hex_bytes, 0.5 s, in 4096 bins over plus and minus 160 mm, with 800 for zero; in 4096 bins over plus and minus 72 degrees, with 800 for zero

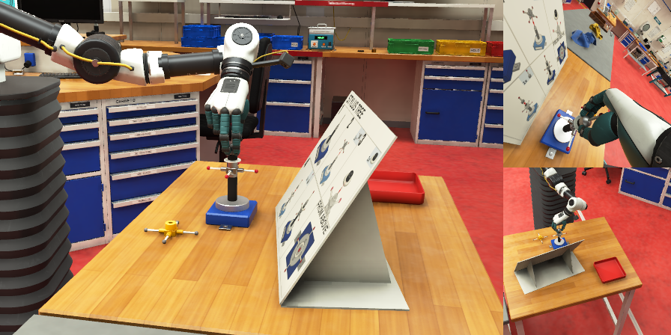R -31 283 1139, -1 100 0, -23 0 -97, 16, tips 15 32 124, 25 62 125, 6 64 125, -10 43 55, -22 42 50. Base. Camera 437, 0 28 96, 100 -2 0

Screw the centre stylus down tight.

7D97EF7FB7F87F22AEBDB8027BD8028058468007FF81F8038027F68177FC800827800800800
